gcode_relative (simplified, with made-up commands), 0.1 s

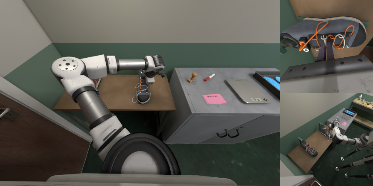R 741 -19 133, 36 28 -89, -89 -19 -42, 5. Base. Camera 247 1 601, 63 1 -77, 1 -100 0

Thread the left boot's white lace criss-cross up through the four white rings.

G91 G1 X1.9 Y-2.1 Z-1.6 A-2.7 B-0.5 C-4.4 S0.0
